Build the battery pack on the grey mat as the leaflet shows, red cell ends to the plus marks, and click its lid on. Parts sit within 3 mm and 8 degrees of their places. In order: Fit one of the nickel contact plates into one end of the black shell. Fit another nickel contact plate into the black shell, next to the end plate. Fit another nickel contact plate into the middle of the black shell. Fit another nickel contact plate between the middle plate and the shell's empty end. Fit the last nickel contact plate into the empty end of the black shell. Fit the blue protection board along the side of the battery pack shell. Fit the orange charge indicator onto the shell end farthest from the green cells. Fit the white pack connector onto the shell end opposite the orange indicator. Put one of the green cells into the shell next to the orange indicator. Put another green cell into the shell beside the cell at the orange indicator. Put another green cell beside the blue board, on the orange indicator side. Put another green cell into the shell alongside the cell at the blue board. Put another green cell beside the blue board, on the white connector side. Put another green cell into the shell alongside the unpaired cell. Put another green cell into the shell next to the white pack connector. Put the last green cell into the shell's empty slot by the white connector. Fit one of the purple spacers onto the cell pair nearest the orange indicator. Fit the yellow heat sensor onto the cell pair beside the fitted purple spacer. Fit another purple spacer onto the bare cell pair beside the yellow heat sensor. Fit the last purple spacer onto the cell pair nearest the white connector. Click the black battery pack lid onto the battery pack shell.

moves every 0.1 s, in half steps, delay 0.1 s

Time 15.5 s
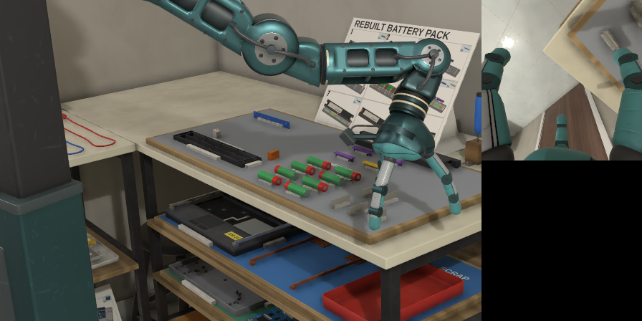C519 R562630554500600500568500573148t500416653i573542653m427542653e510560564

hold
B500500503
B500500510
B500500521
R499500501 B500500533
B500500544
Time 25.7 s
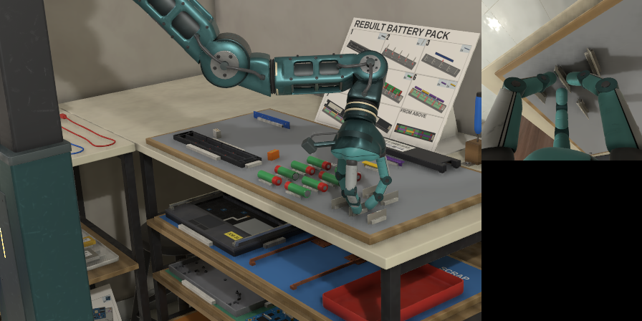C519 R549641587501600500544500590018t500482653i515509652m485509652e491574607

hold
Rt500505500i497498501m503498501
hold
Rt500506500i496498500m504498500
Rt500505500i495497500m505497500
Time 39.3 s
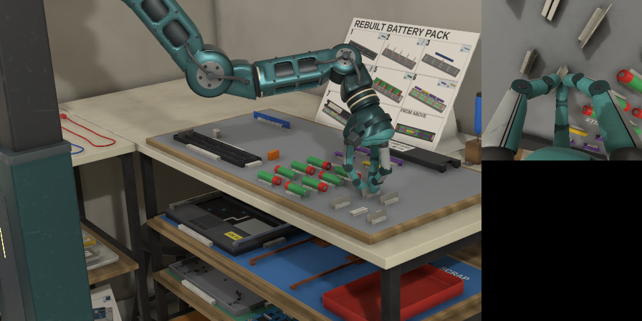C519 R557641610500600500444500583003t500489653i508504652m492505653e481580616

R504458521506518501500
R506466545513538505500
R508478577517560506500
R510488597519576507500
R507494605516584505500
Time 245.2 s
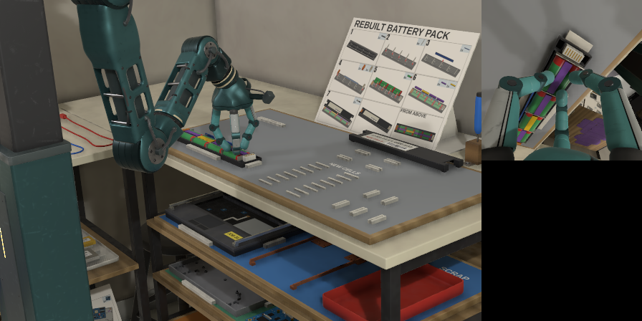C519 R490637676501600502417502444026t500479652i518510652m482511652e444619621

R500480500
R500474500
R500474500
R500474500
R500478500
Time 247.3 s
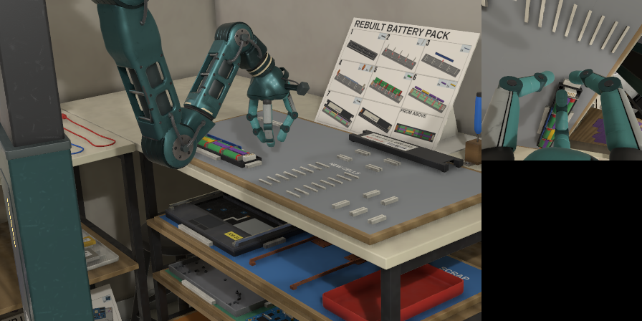C519 R510630663501600501407502463026t500479652i518510652m482511652e458617623

hold
R517490500499512502500t500498500i502501500m498501500
R535480497501526503500t500492500i507504500m493504500
R558474497501544504500t500487500i511507500m489507500
R580476494501560504500t500484500i515508500m486508500
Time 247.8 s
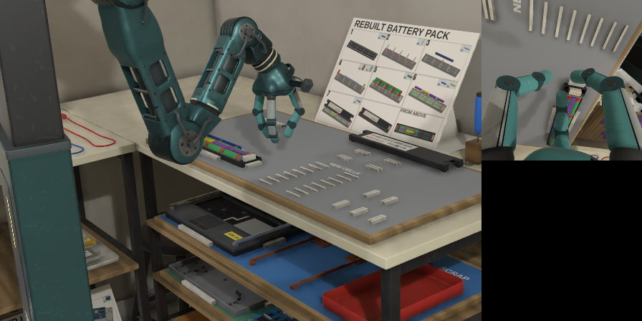C519 R517626663500600502402500479040t500471652i524514652m476514652e465615628

R602474493502574505500t500483500i516509500m484509500
R613474490505584504500t500483500i516509500m484509500
R622474489506590500500t500489500
R622476489508590496500
R620478490513588492500
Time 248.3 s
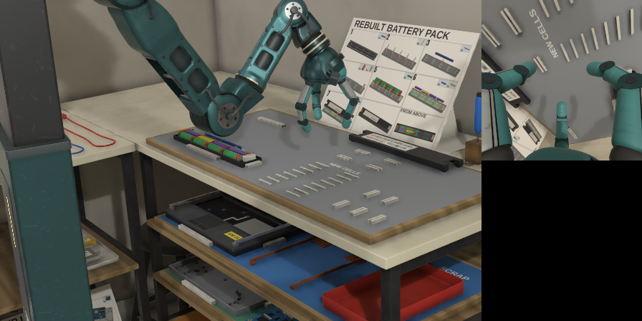C519 R546620661500600508414496550084t500450652i543525652m457525653e487603638

R616480489519588488500
R611482490524588485500
R604482491529586483500
R595484495532582479500
R585486498537580479500
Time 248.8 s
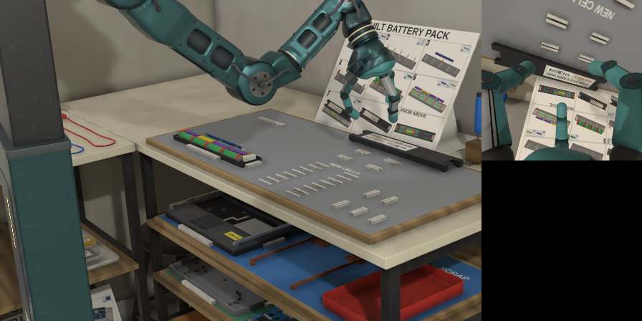C519 R574615659523595522471485595085t500449652i544525652m456525652e503589638

R577488499541580480500
R568490500543578481500
R559490499544578481500
R552492503546578484500
R541492504548578489500
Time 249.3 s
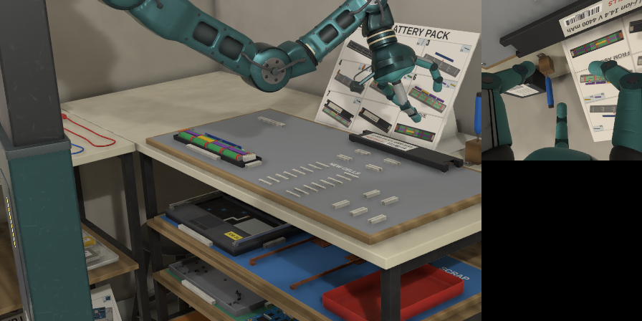C519 R592612659556579527532450581085t500449652i544525652m456525652e509584636

R534492505549578493500
R526492505547580499500
R519490506546580503500
R508492507545580509500
R502492507544578515500
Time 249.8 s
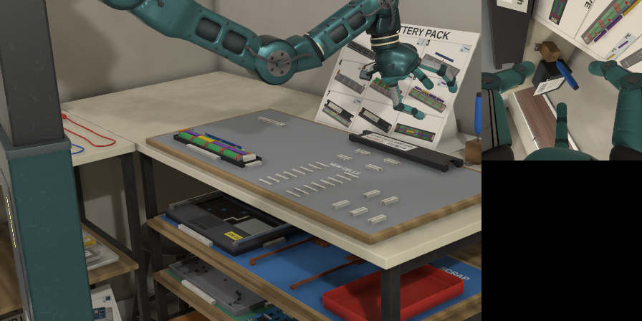C519 R599610661570570511568429517085t500449652i544525652m456525652e512580636

R497490509541578523500
R492490512541578527500
R486492516539576528500
R483492518538576532500
R480492521537576534500
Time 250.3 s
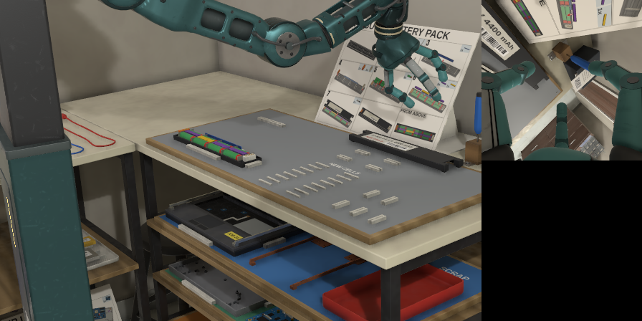C519 R596608664553584494569453445085t500449652i544525652m456525652e518570636

R480494523536576536500
R478498526534576537500
R479498524531572538500
R481502523527564537500
R485504518523554531500
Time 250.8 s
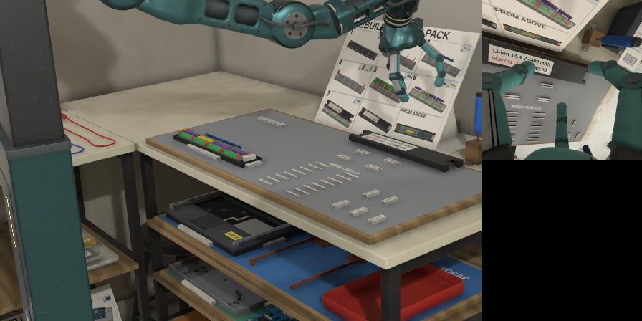C519 R590608670519598496526491404085t500449652i544525652m456525652e522561635

R488508515517542523500
R490510509513528517500
R494510504508514509500
hold
R500500500500500500500
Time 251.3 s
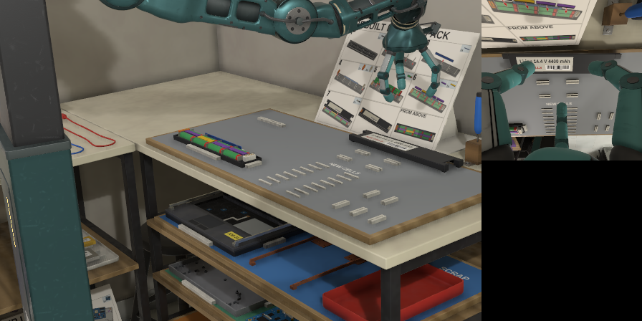C519 R587610673505600503504503400085t500449652i544525652m456525652e522561634

hold
hold
R500502500
R500510500e500510500
R500524500e500524500
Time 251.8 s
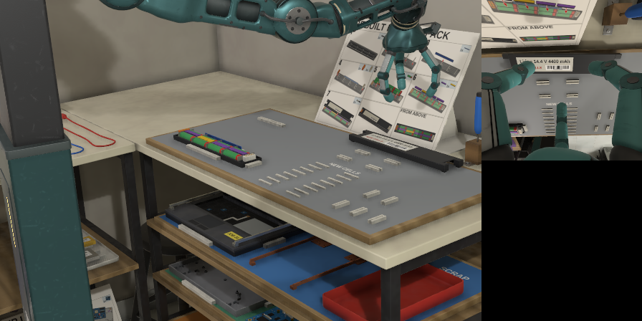C519 R587611673505600503504503400085t500449652i544525652m456525652e522561634

R500540500e500540500
R500552500e500548500
R500556500e500548500
R500548500e500544500
R500544500e500542500
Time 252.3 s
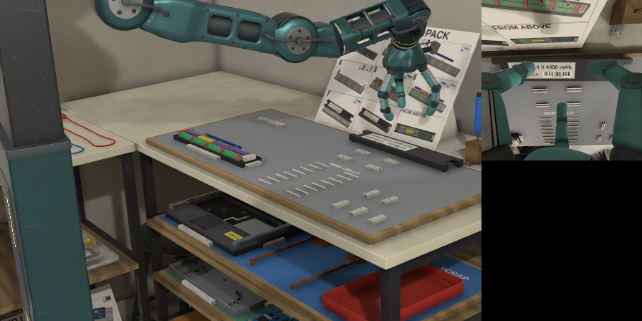C519 R587623673505600503504503400085t500449652i544525652m456525652e522572634

R500540500e500542500
R500542500e500544500
R500540500e500544500
R500530500e500540500
hold
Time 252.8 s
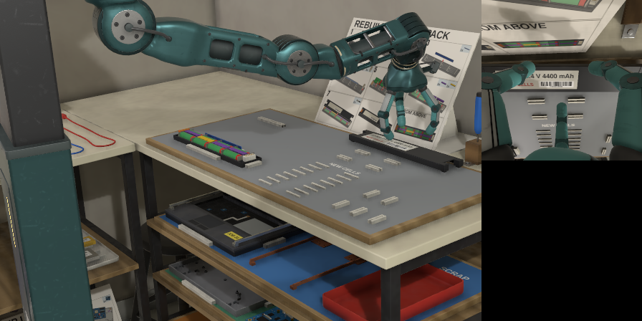C519 R587633673505600503504503400085t500449652i544525652m456525652e522583634

hold
R500498500
hold
hold
R500510500
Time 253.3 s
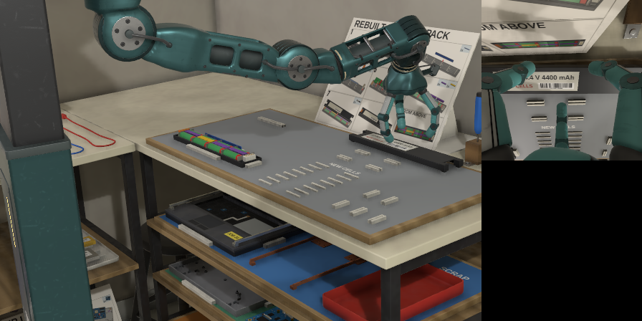C519 R587633673505600503504503400085t500449652i544525652m456525652e522584634

R501520498
R499526497
R501526498
R500526500
R500522500
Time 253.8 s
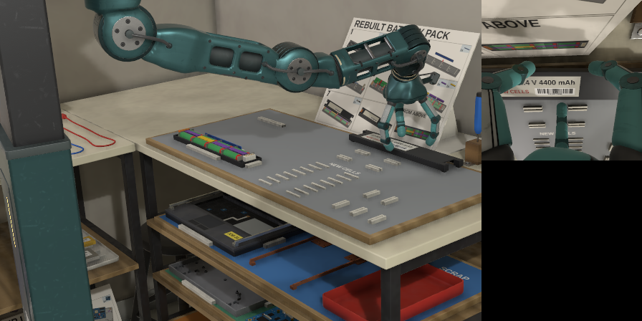C519 R587639672505600503504503400085t500449652i544525652m456525652e522585634

R500516500
R500510500
hold
hold
hold
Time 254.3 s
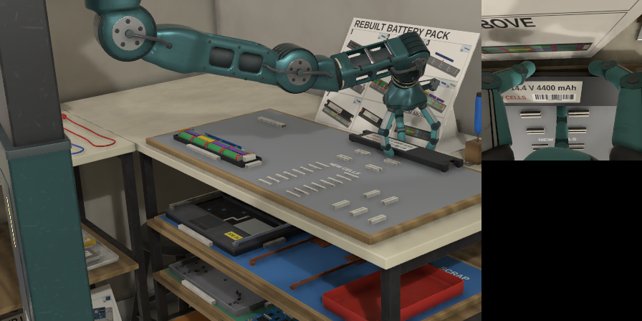C519 R587642672505600503504503400085t500449652i544525652m456525652e522585634

Rt500506500i495497500m505497500
Rt500511500i490494500m510494500
Rt500503500i496498500m504498500
Rt500508499i489494498m512493498
Rt500515496i480489494m522488494
Rt500520495i475486492m527485492
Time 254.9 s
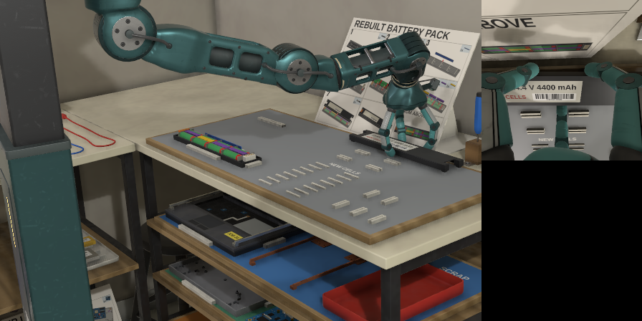C519 R587642672505600503504503400072t500456652i537522652m460523653e522585634

Ri479488493
Rt500512497
hold
Ri487492496
Rm528484492
hold
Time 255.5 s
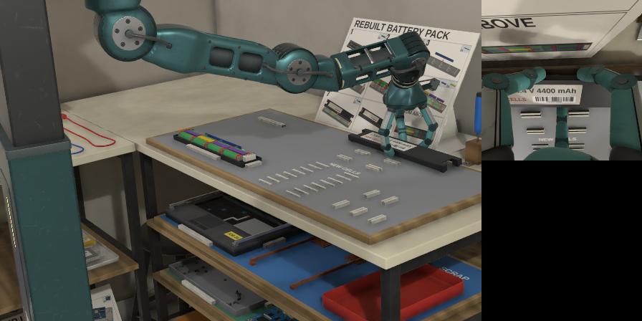C519 R587642672505600503504503400062t500465650i529517650m457525653e522585634

hold
R500496500
R500482500e500484500
R500466500t500507498i487493496e500466500
R500450500e500454500
R500448500e500454500
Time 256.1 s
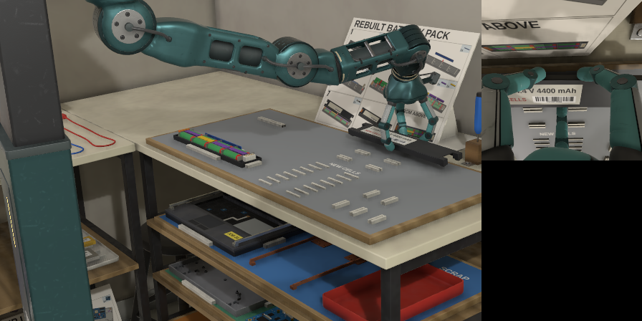C519 R587635672505600503504503400062t500465650i529517650m457525653e522580634

R500454500e500458500
R500466500e500460500
Re500474500
hold
hold
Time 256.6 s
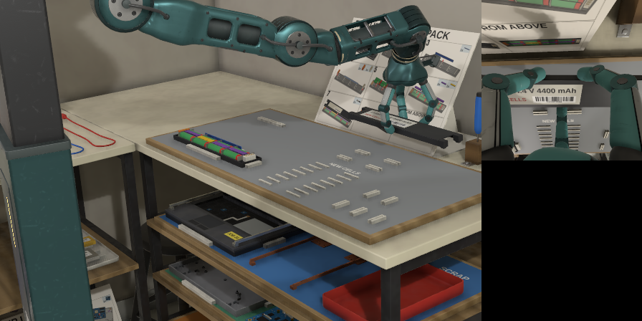C519 R587629672505600503504503400062t500465650i529517650m457525653e522572634

hold
hold
R490490503499498502500
R480482510
R463482517501496504500
R445486524500494506500
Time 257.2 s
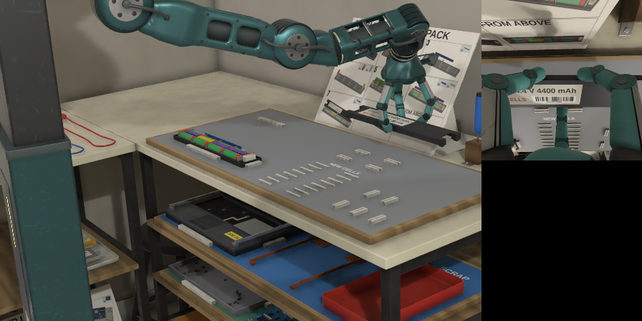C519 R585626674504600503505503400062t500465650i529517650m457525653e520577635

R431488529498492506500
R419490532497492503500
R411494533497494501500
R404498533498496499500
R398498533501498498500
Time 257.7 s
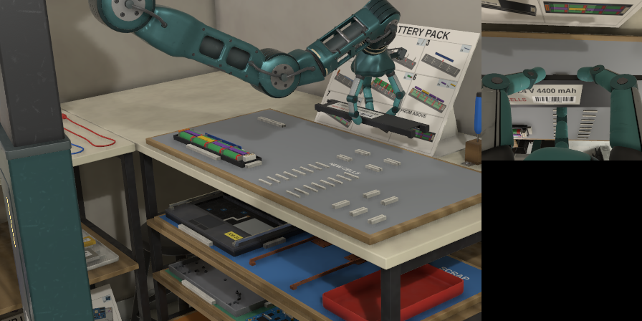C519 R565624681502600502511502401062t500465650i529517650m457525653e508593639

R392500533501500496500
R388502531i488493496m527484493
R388504529501502498500
R389504527501504498500
R387506527500504500500
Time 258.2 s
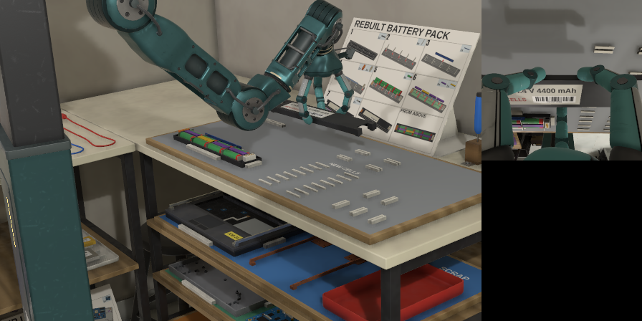C519 R537624689506600503511502401062t500465650i529517650m457525653e490609642

R387506527500504500500
R388508525
R388510523499502502500
R387512522499502502500
R389514521
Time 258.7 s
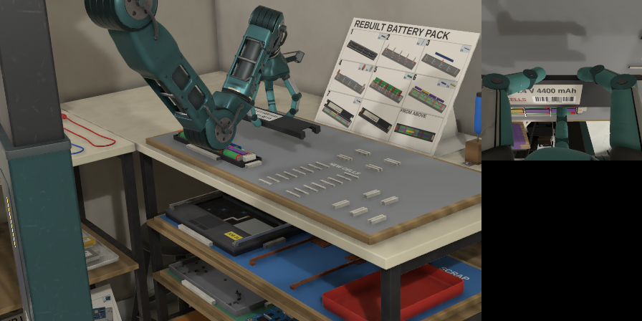C519 R508626695506600503508502400062t500465650i529517650m457525653e473618643

R390516519
R399520516
R415524513501500503500
R442530510
R469530504
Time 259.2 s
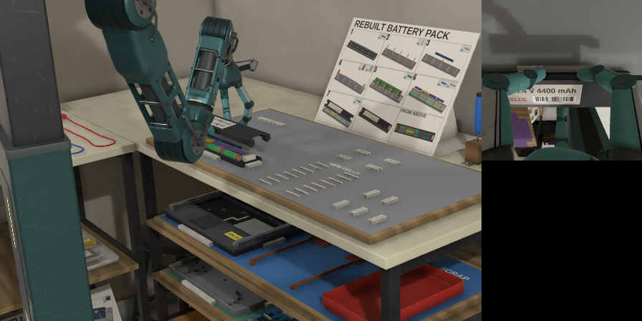C519 R482631700506600503507503400062t500465650i529517650m457525653e459623640

R489522501
hold
R501500503502498501500
hold
hold
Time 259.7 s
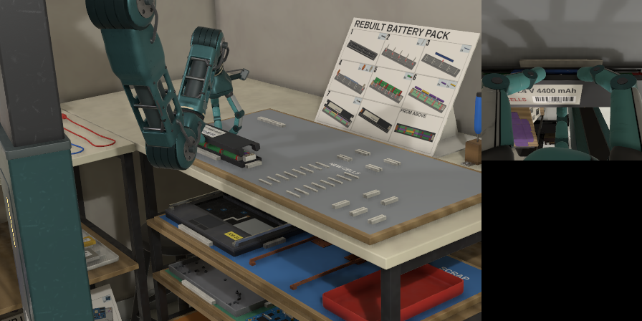C519 R480635700505600504508503400062t500465650i529517650m457525653e458624638

R502504501494500506500
R504510501490500511500
R503512503490500509500
R502510501
R500508500
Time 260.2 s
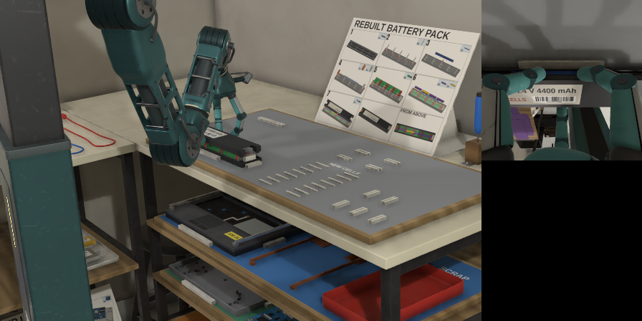C519 R481637701499600498508498400062t500465650i529517650m457525653e460623640

R498510499
R498512499
R500510500
R502508501
R500506500
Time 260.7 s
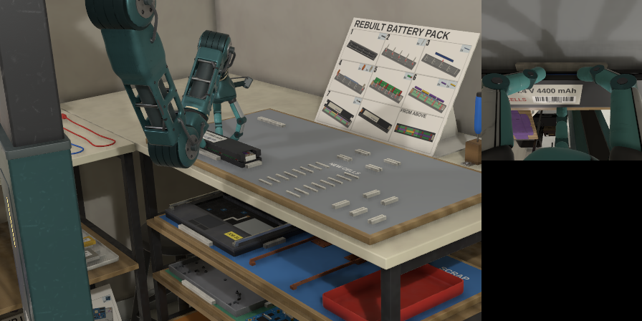C519 R480639701500600498508498400062t500465650i529517650m457525653e459624639

hold
hold
R500502500
hold
R500506500
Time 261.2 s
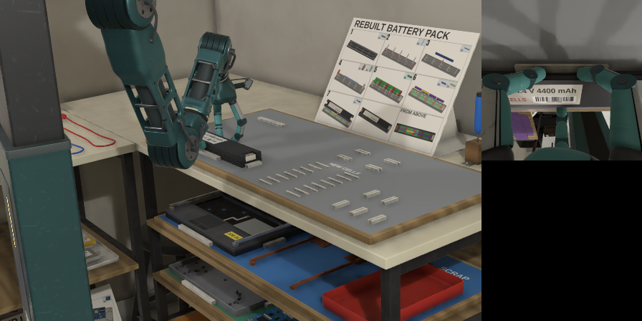C519 R480640701500600498508498400062t500465650i529517650m457525653e459624638

R500512500
R500516500
R500520500
R500522500
R500526500i487493496m528484492
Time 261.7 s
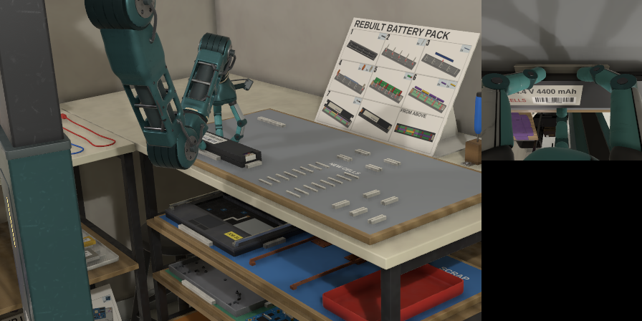C519 R480641701499600499508499400062t500466650i529517650m457525653e459624638

R500528500
R500528500
Rt500508498i487493496m529483493
hold
hold
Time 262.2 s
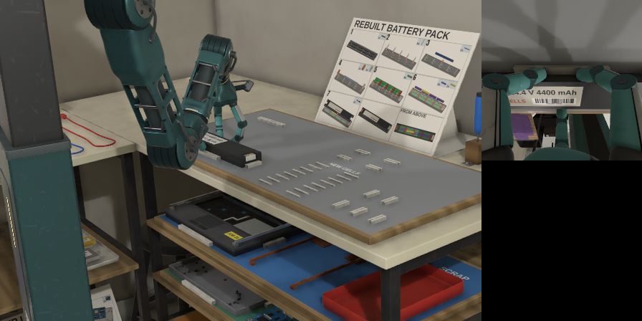C519 R481641701499600499508499400061t500466650i528516649m456525651e459624638

R498518499
R498508499
R498504499
R498500499
R498498499
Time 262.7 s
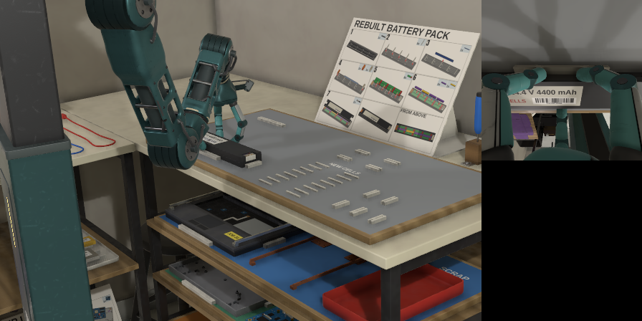C519 R481641701499600498508498400061t500466650i528516650m457525652e459624638

hold
hold
Rt500505499i490494497m526485494
Rt500496501i500500501m516491498
Rt500487502i511507502m504498500
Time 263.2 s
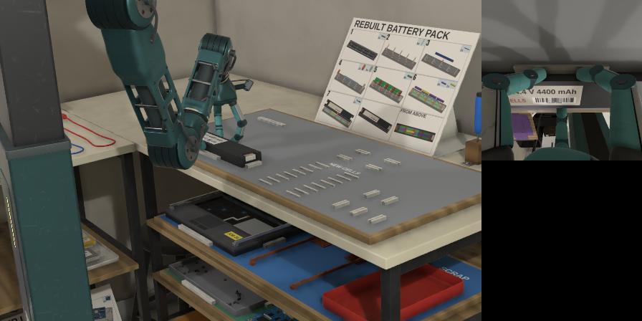C519 R480641701499600498508498400062t500466650i529517650m457525652e459624638

Rt500484502i515509502m499500501
R500502500500500500500t500485501i516509501
Rt500493500
Rt500498500i503502500
hold
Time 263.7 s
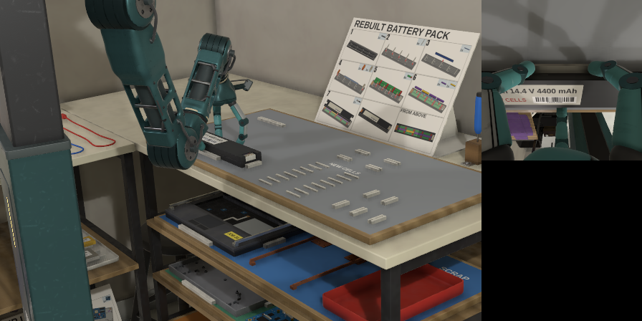C519 R480641701499600498508498400087t500448652i545526652m455526653e459624638

Rt500501500i499499500
Rt500505500i494496500m506497499
Rt500509499i489494499m511494498
Ri491495499
Rt500506499m509495499
R504492501t500501501i500500501m506497500
